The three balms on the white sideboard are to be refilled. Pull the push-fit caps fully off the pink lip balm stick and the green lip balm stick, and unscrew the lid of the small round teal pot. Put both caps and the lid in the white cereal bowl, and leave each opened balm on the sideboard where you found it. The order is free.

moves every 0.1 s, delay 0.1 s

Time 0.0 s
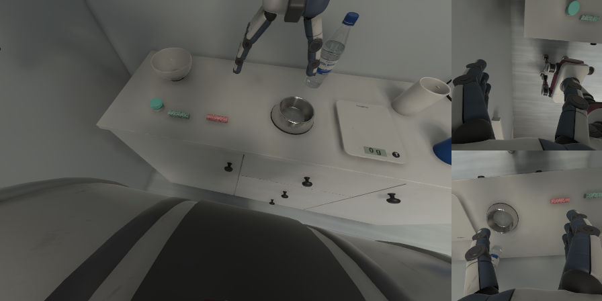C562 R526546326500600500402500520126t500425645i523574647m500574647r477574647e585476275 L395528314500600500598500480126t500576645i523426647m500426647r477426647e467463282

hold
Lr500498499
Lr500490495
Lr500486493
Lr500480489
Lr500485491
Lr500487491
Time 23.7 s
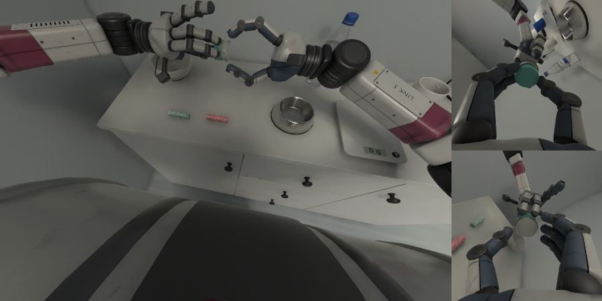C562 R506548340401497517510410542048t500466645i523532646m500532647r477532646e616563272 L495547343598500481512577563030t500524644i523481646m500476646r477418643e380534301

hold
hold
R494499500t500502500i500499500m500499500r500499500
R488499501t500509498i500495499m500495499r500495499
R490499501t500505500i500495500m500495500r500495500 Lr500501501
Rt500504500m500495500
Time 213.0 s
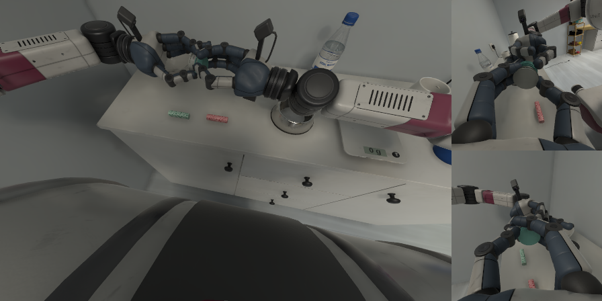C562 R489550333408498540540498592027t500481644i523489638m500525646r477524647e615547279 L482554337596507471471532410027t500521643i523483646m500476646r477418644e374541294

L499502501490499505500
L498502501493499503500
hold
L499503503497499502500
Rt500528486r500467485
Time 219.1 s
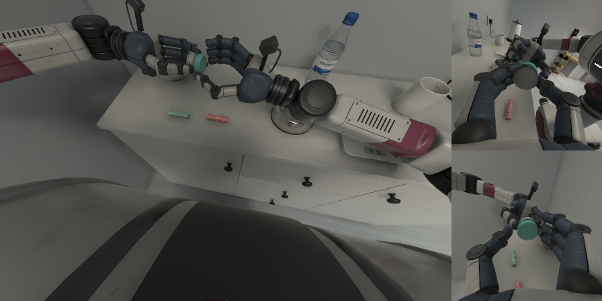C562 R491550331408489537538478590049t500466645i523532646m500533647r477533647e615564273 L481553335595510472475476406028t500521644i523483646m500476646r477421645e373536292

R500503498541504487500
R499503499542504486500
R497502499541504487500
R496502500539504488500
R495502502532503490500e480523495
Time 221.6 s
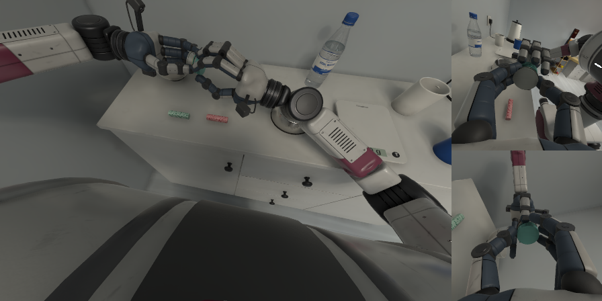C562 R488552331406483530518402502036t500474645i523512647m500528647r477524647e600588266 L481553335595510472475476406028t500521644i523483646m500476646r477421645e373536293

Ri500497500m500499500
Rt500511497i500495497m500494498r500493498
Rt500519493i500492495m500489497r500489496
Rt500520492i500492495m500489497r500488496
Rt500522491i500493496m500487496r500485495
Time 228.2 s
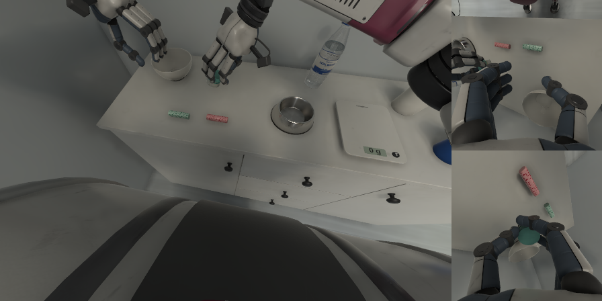C562 R496569348459591500437472427028t500479644i523493640m500525646r477524646e583528298 L450557352535592482409538518052t500536645i523466646m500466647r477466647e381521301

R493518507497498482500t500532483i500497498m500477492r500474489e457494508 L496505504514524506500
R493517507497498482500e454497506 L496506505510526506500
R493517506498498483500 L496506506507527506500
R494515505499498486500t500531484 L497505505507527506500
R496517503499498490500 L497506504507527505500e506502505
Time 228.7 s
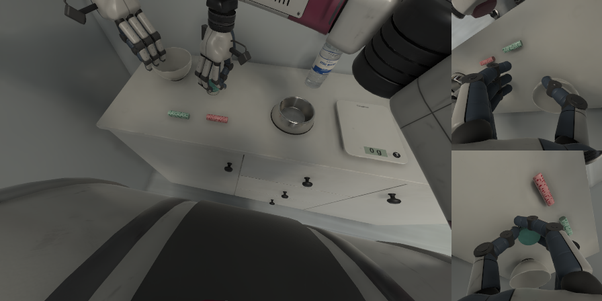C562 R493579351490599494434489426028t500480643i523490638m500526646r477524646e560524301 L447560354518598489427520565052t500536645i523466646m500466647r477466647e384519303

R498523502t500527487i500502501m500479493r500475490 L497507504506527505500e505503505
R499525501t500521491i500504503m500482494r500478492 L498508504506527506500e504503504
R500520500t500520492i500505503m500483495r500479493 L499506504507527506500
R500513500 L498505503506526505500
R500510499 L498505503505521504500
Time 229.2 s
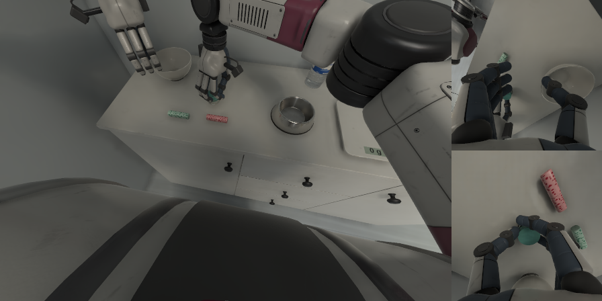C562 R492589352497600493434492425028t500479644i523493640m500526646r477524646e552529301 L445563356504600496467505594052t500536645i523466646m500466647r477466647e386520305

R500508500 L499504503504515503500
L499502501502508502500
Rt500525489i500498499m500481494r500477492
Rt500528486i500496497m500479493r500475490
Rt500532483i500494496m500477492r500473489
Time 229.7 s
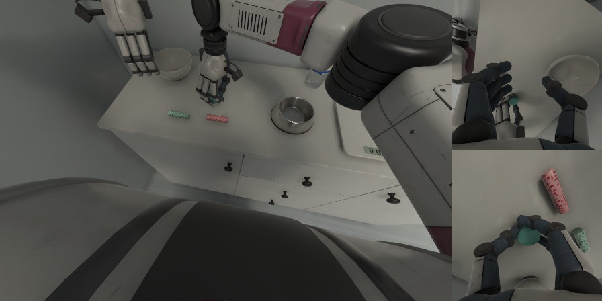C562 R492591352496600493434492425028t500479644i523494640m500526646r477524646e552530302 L445565357499600500486500599052t500536645i523466646m500466647r477466647e387520305

R500500500t500531484i500496498
hold
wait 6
Rt500525489m500481494r500478492
Rt500510497m500493498r500491498
Rt500499500i500501500m500501500r500501500
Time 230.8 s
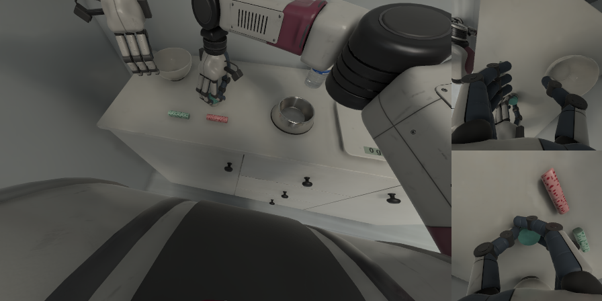C562 R492591352496600493434492425028t500480644i523489638m500526646r477524646e552530301 L445565357499600500485500599052t500536645i523466646m500466647r477466647e386520305

Rt500498500i500502500m500502500r500502500
Rt500497500i500504501m500502500r500502500
Rt500497500i500505501m500503500r500503500
Rt500487500i500524506m500511500r500511500
Rt500487501i500530507r500511500
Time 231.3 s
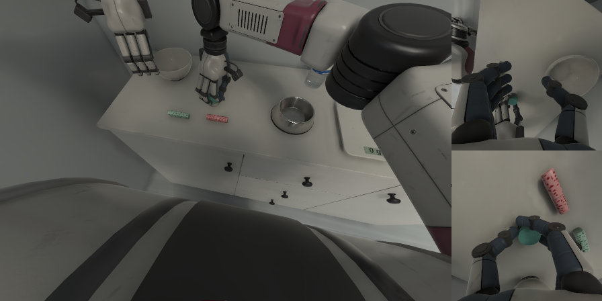C562 R492591352496600493434492425036t500476644i523494639m500530646r477528647e552530301 L445565357499600500485500599052t500536645i523466646m500466647r477466647e386520305

Rt500491501i500527506m500506500r500506500
Ri500523504m500499501r500499500
Rt500499500i500515502m500495500
Rr500497500
hold
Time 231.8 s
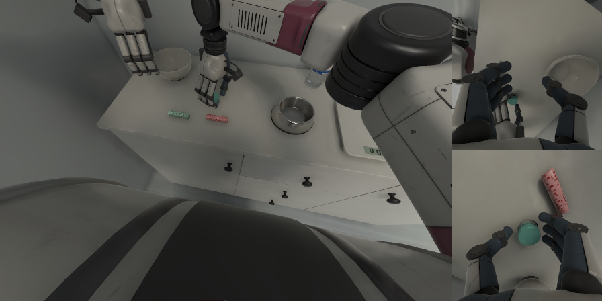C562 R492591352496600493434492425051t500465645i523530647m500535647r477534647e552530301 L445565357499600500485500599052t500536645i523466646m500466647r477466647e386520305

Ri500502500m500499500
hold
R500498500i500501500
R500487500
R501474499 L502500500
R509473494502497502500 L511502499
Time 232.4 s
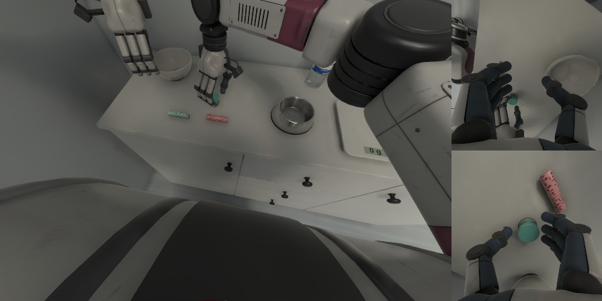C562 R492587352496600493434492425050t500465645i523533647m500533646r477533647e552528301 L445565357499600500485500599052t500536645i523466646m500466647r477466647e386520305

R518479487503493506500 L522505499
R527486482504490509500e559498496 L534508499
R531491478505489510500e566504492 L540510498
R533494475505488511500e566506486 L543511497
R534494474505487511500e562507481 L545511497
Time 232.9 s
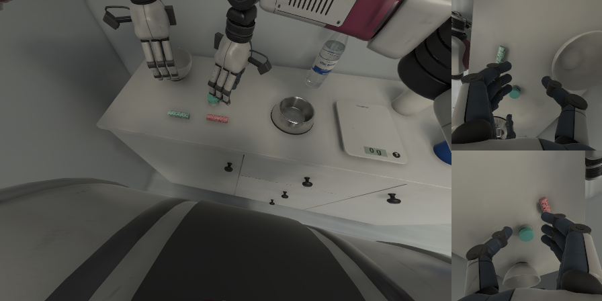C562 R504578343484599500447491415050t500465645i523533647m500533646r477533647e576524299 L460568356499600500485500599052t500536645i523466646m500466647r477466647e394519311

R533493475505487511500e558509477 L545511497
R533495475505487511500e554512474 L544513496
R533495477505487511500e550513471 L542517497
R531495477505488510500e545513470 L538519495
R525496480504490508500 L530518495
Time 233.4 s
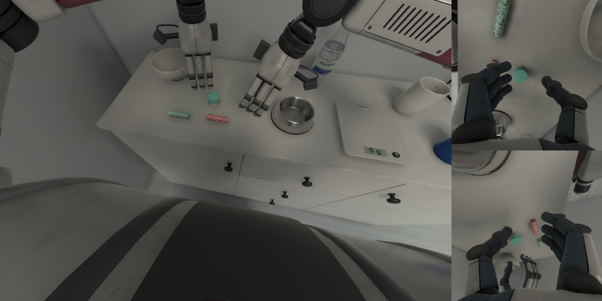C562 R521575330464593504471493405050t500465645i523533647m500533646r477533647e607529287 L484576355499600500485500599052t500536645i523466646m500466647r477466647e411521320

R519497486502492506500 L521516496
R511498493501496504500 L511510498
L504503499
hold
hold
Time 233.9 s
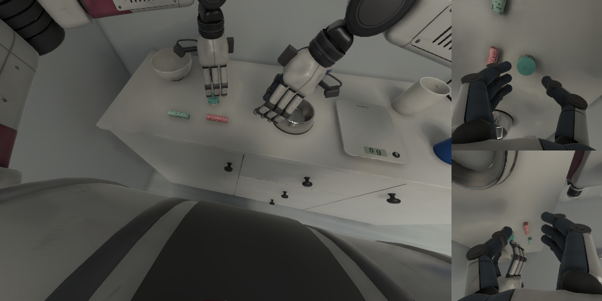C562 R528573325456590504480495402050t500465645i523533647m500533646r477533647e618532277 L492581353499600500485500599052t500536645i523466646m500466647r477466647e419523322

hold
hold
R500500500
L499500500
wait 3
L500510500t500499500i500501500m500501500r500501500e499508501
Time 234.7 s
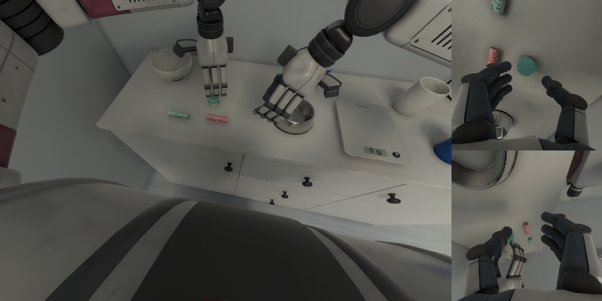C562 R528574325456590504480494402050t500465645i523533647m500533646r477533647e618532278 L492581353499600500485500599052t500536645i523466646m500466647r477466647e419523322

L499519501e499513501
L499523501
L499518500
L500511499
hold
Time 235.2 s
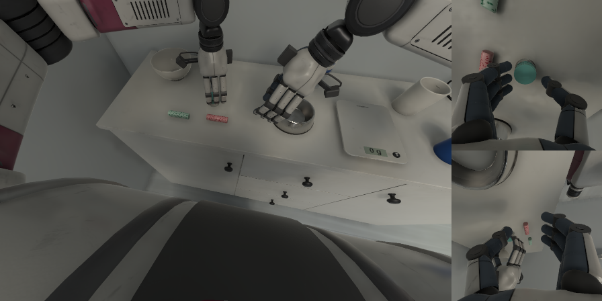C562 R528573325456590504480494402050t500465645i523533647m500533646r477533647e618532278 L491590354499600500485500599051t500535645i523467646m500467647r477467647e419528322

hold
L500500500t500496500i500504500m500504500r500504500
Lt500495500i500505500m500505500r500505500
Lt500495500m500505500r500505500
Lt500495500i500505500m500505500r500505500
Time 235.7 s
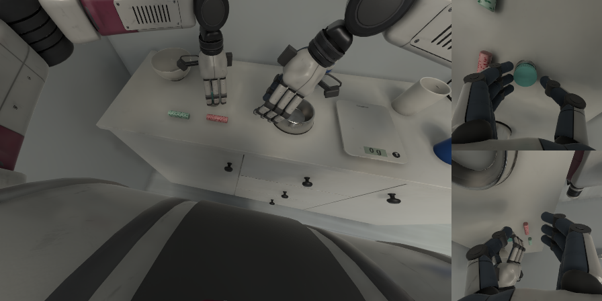C562 R528574325456590504480494402050t500465645i523533647m500533646r477533647e618532277 L491591354499600500485500599044t500532645i523470646m500470647r477470647e419528322

Lt500495500i500505500m500505500r500505500
Lt500495500i500505500m500505500r500505500
Lt500494500i500505500m500505500r500505500
Lt500499500i500505500m500501500r500505500
Li500505500r500505500
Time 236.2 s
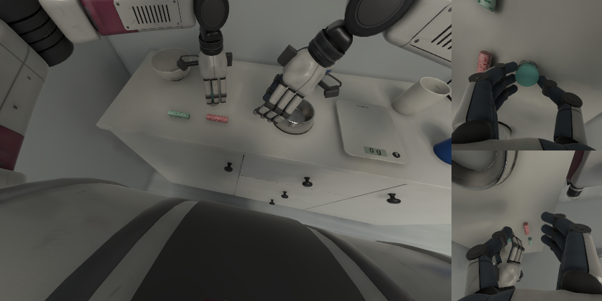C562 R528574325456590504480494402050t500465645i523533647m500533646r477533647e618532278 L491591354499600500485500599035t500527645i523477646m500475647r477478647e419528322

Li500505500r500505500
Lt500500499i500499500r500505500
Li500499500r500505500
Lr500505500
Lr500505500
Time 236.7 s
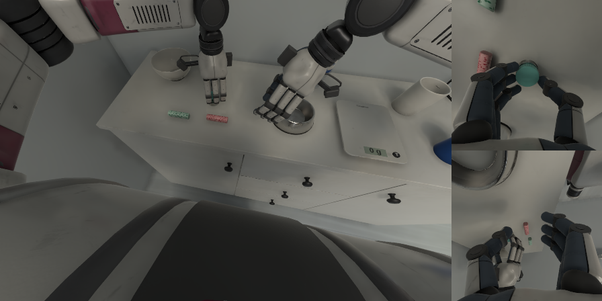C562 R528574325456590504480494402050t500465645i523533647m500533646r477533647e618532278 L491591354499600500485500599036t500528645i523478647m500475647r477485647e419528322

Lr500505500
Lr500505500
Lr500505500
Lr500505500
Li500501500r500502500
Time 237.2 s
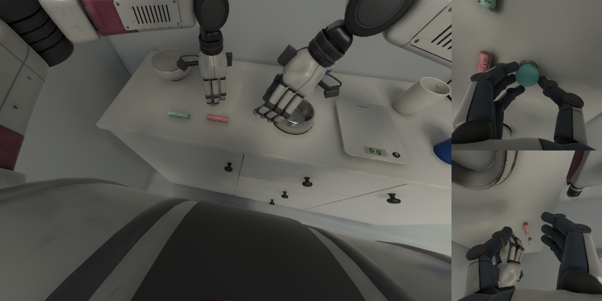C562 R528573325456590504480494402050t500465645i523533647m500533646r477533647e618532277 L491591354499600500485500599036t500528645i523478647m500475647r477492647e419528322

Lt500486496i500508498m500508498r500506497
Lt500476492i500513496m500514496r500510495
Lt500480493i500511496m500512496r500508495
Lt500479492i500514496m500515496r500506497
Lt500476489i500516494m500518494r500505497
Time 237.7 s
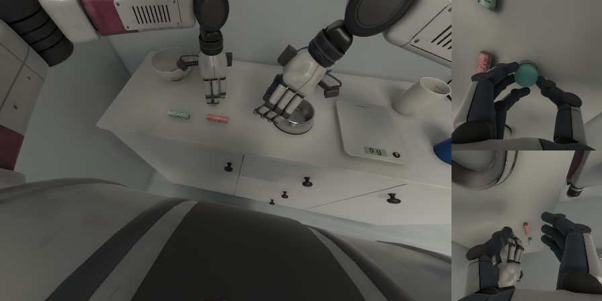C562 R528573325456590504480494402050t500465645i523533647m500533646r477533647e618532277 L491591354499600500485500599032t500524644i523479647m500475647r477501642e419528322

Lt500476490
Lt500476490i500518494m500520494r500504499
Lr500502500
L500498500
L499487500
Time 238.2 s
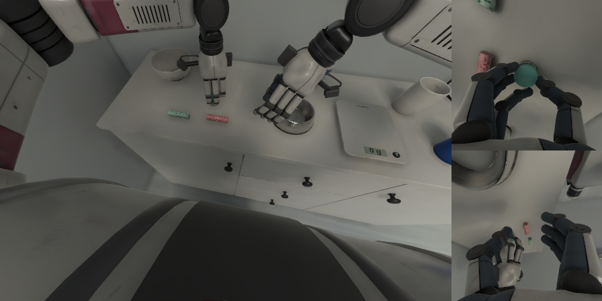C562 R528573325456590504480494402050t500465645i523533647m500533646r477533647e618532277 L491591354499600500485500599031t500523643i523479647m500474647r477506640e419528322

L496476499
L480476497e482491494
L463484495e466496489
L453493493t500475490i500520493m500522493r500501500e458499484
L451498493t500472487i500522492m500524492r500503498e457501481
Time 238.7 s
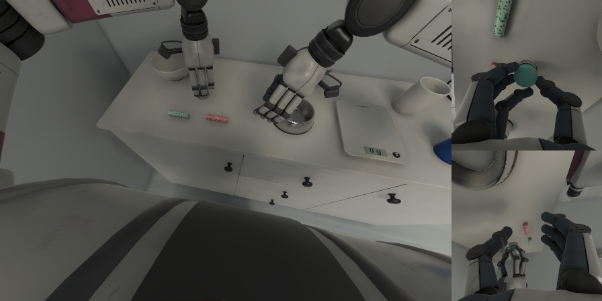C562 R528573325456590504480494402050t500465645i523533647m500533646r477533647e618532278 L483582352500600501485499599031t500523643i523479647m500474647r477506640e411524320

L450499492t500468484i500524490m500526490r500504497e458502478
L450500492t500467483i500525490m500527490r500505497e459503476
L450500493t500471486i500523491m500525491r500501500e462503475
L452501493e466503474
L460506494t500477491i500520493m500522493r500496503e473504477
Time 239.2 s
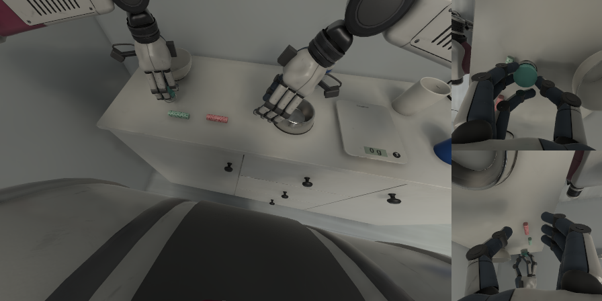C562 R528573325456590504480494402050t500465645i523533647m500533646r477533647e618532277 L453581348500600501485499599030t500522643i523479647m500474647r477511638e388525307

L471512495t500478491i500519493r500496502e481506483
L484518498
L495520500
L500515500
L500511500
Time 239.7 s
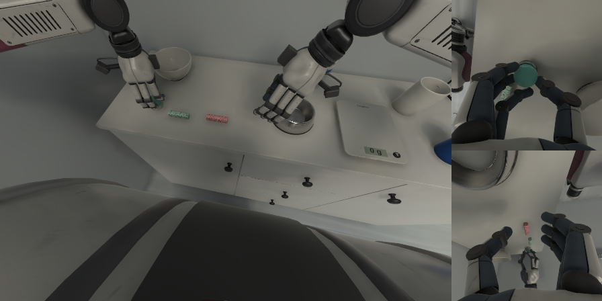C562 R528573325456590504480494402050t500465645i523533647m500533646r477533647e618532277 L443589346499600500485500599031t500522644i523479647m500474647r477507640e379528299

L500510500
L500509500
L500507500t500476490i500520493m500522493r500501500
L500507500t500472487i500521492m500524492r500503498
Lt500468484i500523491m500525491r500504497
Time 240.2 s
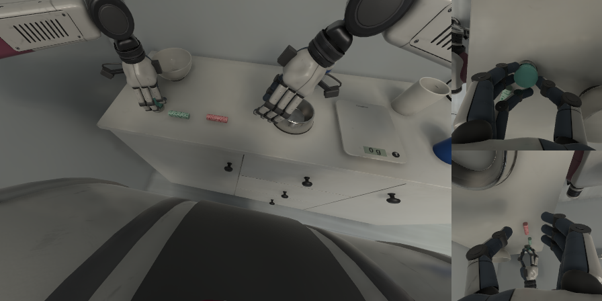C562 R528574325456590504480494402050t500465645i523533647m500533646r477533647e618532278 L443591347499600500485500599030t500523644i523480646m500475646r477507640e379529300

Lt500466483i500524491m500526491r500505497
Lr500503498
L500509500
L500512500500499500500
L499512500500493500500t500465481i500522492m500524492
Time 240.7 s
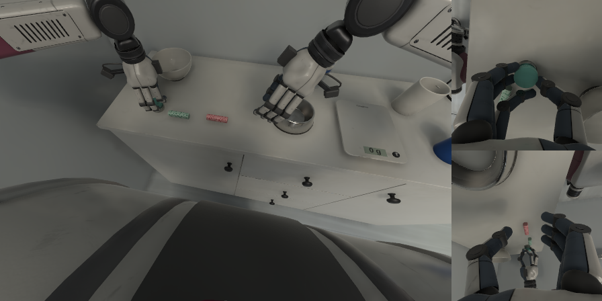C562 R528574325456590504480494402050t500465645i523533647m500533646r477533647e618532278 L443592347499600500485500599030t500523644i523480646m500475646r477511637e379529300

L499512500500487500500
L499512500500483500500
L499511500500481500500
L499511500501481500500e498507498
L499511500501481500500
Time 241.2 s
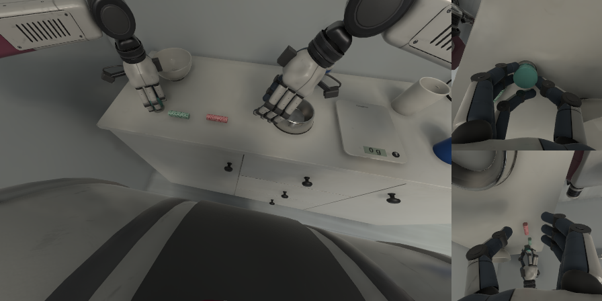C562 R528574325456590504480494402050t500465645i523533647m500533646r477533647e618532278 L443592347499600500460500592030t500522643i523479646m500474646r477511637e379529301

L499511500500482499500
L499511500500483499500
L499511500501485500500
L499511500501487501500
hold
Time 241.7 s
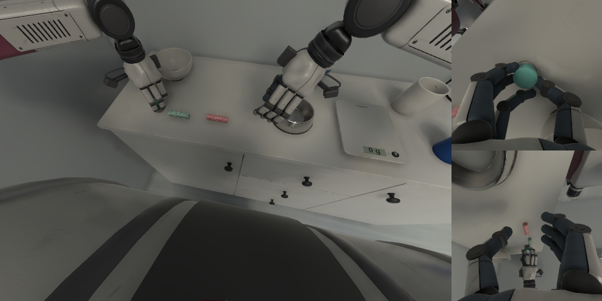C562 R528574325456590504480494402050t500465645i523533647m500533646r477533647e618532278 L442592348499600500435500576030t500522643i523479646m500474646r477511637e379530301

L500511500501497500500
hold
hold
L499511500500490500500
L498511501500479501500
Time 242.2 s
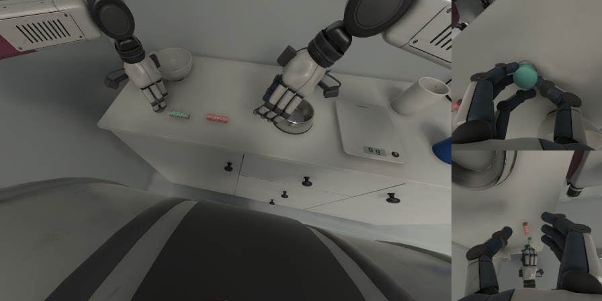C562 R528574325456590504480494402050t500465645i523533647m500533646r477533647e618532278 L442592348500600500431500572030t500522643i523479646m500474646r477511637e379530300

L498511501501468501500e498506499
L497511500501459501500
L496511500501455501500
L497511500501454501500
L497511500501453501500e498505498
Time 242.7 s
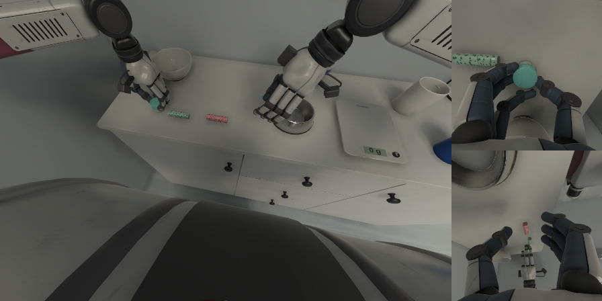C562 R528573325456590504480494402050t500465645i523533647m500533646r477533647e618532278 L441592348500600500401500512030t500521643i523479646m500474646r477511637e379529300

L496511500500453501500
L496511499500453501500
L497511498500453501500
L497511498500454502500e499504499
L498511498499454502500e500506500
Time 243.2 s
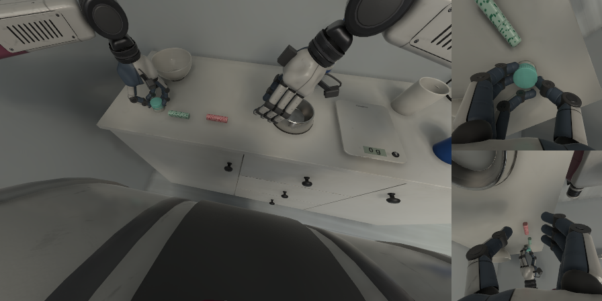C562 R528573325456590504480494402050t500465645i523533647m500533646r477533647e618532278 L440592347501600500426501433030t500521643i523479646m500474646r477511637e377529298

L498511498499453502500
L498512498499453502500
L498512498499454501500
L498511498499454501500e500504500
L499511498499453501500e500505501
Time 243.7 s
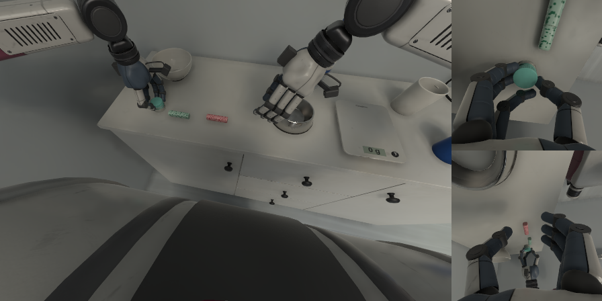C562 R528574325456590504480495402050t500465645i523533647m500533646r477533647e618532278 L440592346501600501500501400030t500521643i523479646m500474646r477511637e376530298

L499512498498453501500e501504502
L500511498498453501500e502503502
L500511498498455501500e502503502
L499512498498463501500
L499511499497473501500
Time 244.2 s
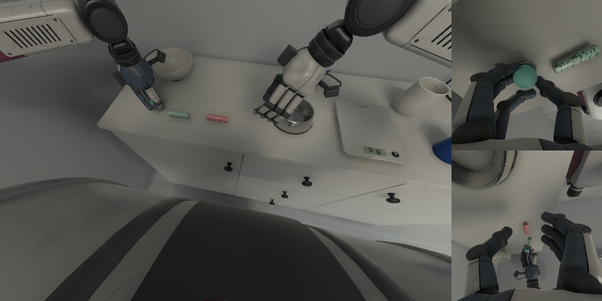C562 R528573325456590504480495402050t500465645i523533647m500533646r477533647e618532278 L441592345500600502574501433030t500521643i523479646m500474646r477511637e376530297

L499508499497485500500
L498505499498494500500
L498500499
L499496499
L499493499t500468483i500525491m500527491r500500501
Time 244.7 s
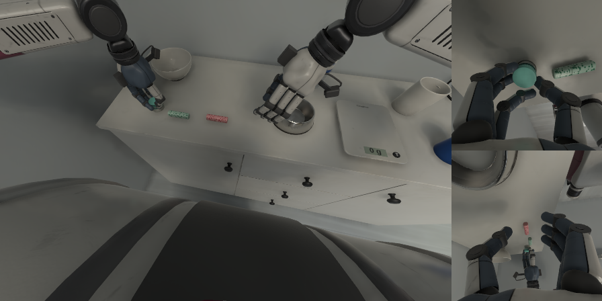C562 R528573325456590504480494402050t500465645i523533647m500533646r477533647e618532277 L441590344499600501585501448030t500520642i523477647m500472647r477511637e376529297

L500489500t500472485m500527491r500499501
L500486500t500477490i500523492m500524493r500496503
L500485500499500500500t500480492i500521493m500523493r500495503
L500485500
L500487500t500479491m500522493
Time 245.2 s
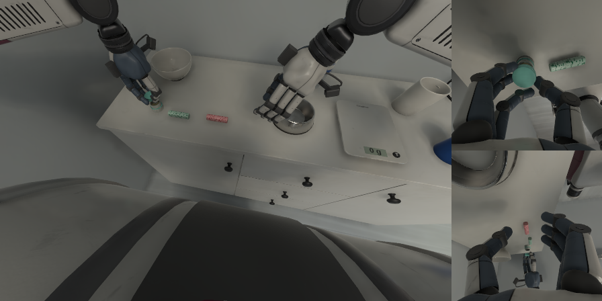C562 R528573325456590504480495402050t500465645i523533647m500533646r477533647e618532277 L441583344500600500585500448031t500520643i523477647m500472647r477508640e376527297

L500492500
hold
hold
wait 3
L501503500
hold
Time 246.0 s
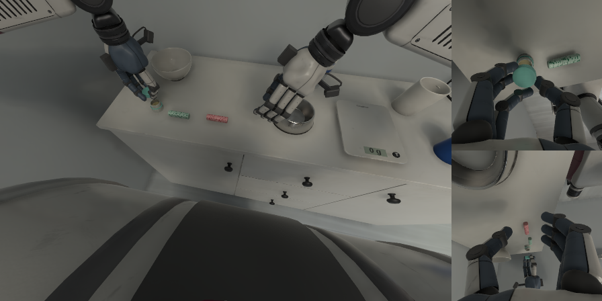C562 R528573325456590504480494402050t500465645i523533647m500533646r477533647e618532277 L441580344500600500585500448031t500521643i523477647m500472647r477507641e377525297

hold
hold
L501490503e502500502
L502481508
L506485522500500501500
